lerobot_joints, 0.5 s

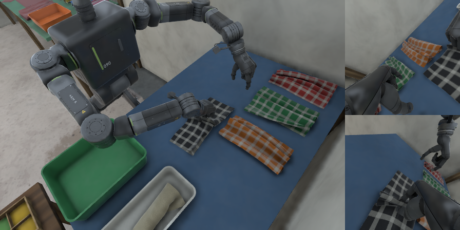R joints 76 10 -85 75 91 -55 -32, 472 110 38, 0 -1 -100, 0 100 -1, 0, tips 15 34 125, 17 52 126, 6 45 64, -10 42 57, -22 41 52. L joints 60 67 -57 102 67 -59 18, 519 342 102, 0 0 -100, -97 26 0, 47, tips 15 -4 124, 15 -89 125, 6 -43 74, -10 -40 66, -21 -39 60. Torso joints 272. Base. Camera 779 -311 740, -48 39 -79, 74 66 -12
{"right_j1.pos": 76.1, "right_j2.pos": 9.8, "right_j3.pos": -85.2, "right_j4.pos": 74.8, "right_j5.pos": 91.5, "right_j6.pos": -54.7, "right_j7.pos": -31.7, "right_grip.pos": 0, "right_thumb_x.pos": 15.0, "right_thumb_y.pos": 33.8, "right_thumb_z.pos": 124.7, "right_index_x.pos": 17.0, "right_index_y.pos": 51.6, "right_index_z.pos": 125.7, "right_middle_x.pos": 6.4, "right_middle_y.pos": 44.7, "right_middle_z.pos": 64.3, "right_ring_x.pos": -10.5, "right_ring_y.pos": 41.9, "right_ring_z.pos": 57.4, "right_little_x.pos": -21.8, "right_little_y.pos": 41.2, "right_little_z.pos": 52.3, "left_j1.pos": 59.7, "left_j2.pos": 67.4, "left_j3.pos": -56.8, "left_j4.pos": 102.0, "left_j5.pos": 67.4, "left_j6.pos": -58.7, "left_j7.pos": 18.4, "left_grip.pos": 49, "left_thumb_x.pos": 15.2, "left_thumb_y.pos": -4.2, "left_thumb_z.pos": 124.2, "left_index_x.pos": 15.1, "left_index_y.pos": -89.4, "left_index_z.pos": 125.4, "left_middle_x.pos": 6.2, "left_middle_y.pos": -43.1, "left_middle_z.pos": 73.9, "left_ring_x.pos": -10.2, "left_ring_y.pos": -40.5, "left_ring_z.pos": 66.2, "left_little_x.pos": -21.5, "left_little_y.pos": -38.9, "left_little_z.pos": 59.9, "t1.pos": 271.5, "forward.pos": 0.0, "left.pos": 0.0, "turn_left.pos": 0.0}

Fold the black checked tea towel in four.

{"right_j1.pos": 80.7, "right_j2.pos": 10.1, "right_j3.pos": -82.4, "right_j4.pos": 77.4, "right_j5.pos": 93.2, "right_j6.pos": -59.1, "right_j7.pos": -28.1, "right_grip.pos": 0, "right_thumb_x.pos": 15.8, "right_thumb_y.pos": 42.2, "right_thumb_z.pos": 122.5, "right_index_x.pos": 18.3, "right_index_y.pos": 42.1, "right_index_z.pos": 123.0, "right_middle_x.pos": 6.4, "right_middle_y.pos": 43.9, "right_middle_z.pos": 64.9, "right_ring_x.pos": -10.6, "right_ring_y.pos": 42.1, "right_ring_z.pos": 57.2, "right_little_x.pos": -21.4, "right_little_y.pos": 41.2, "right_little_z.pos": 52.2, "left_j1.pos": 59.6, "left_j2.pos": 67.3, "left_j3.pos": -56.8, "left_j4.pos": 102.0, "left_j5.pos": 67.3, "left_j6.pos": -58.6, "left_j7.pos": 18.4, "left_grip.pos": 49, "left_thumb_x.pos": 15.0, "left_thumb_y.pos": -4.7, "left_thumb_z.pos": 124.5, "left_index_x.pos": 15.0, "left_index_y.pos": -90.2, "left_index_z.pos": 124.9, "left_middle_x.pos": 6.2, "left_middle_y.pos": -43.1, "left_middle_z.pos": 74.0, "left_ring_x.pos": -10.2, "left_ring_y.pos": -40.5, "left_ring_z.pos": 66.3, "left_little_x.pos": -21.2, "left_little_y.pos": -38.9, "left_little_z.pos": 60.0, "t1.pos": 271.8, "forward.pos": 0.0, "left.pos": 0.0, "turn_left.pos": 0.0}
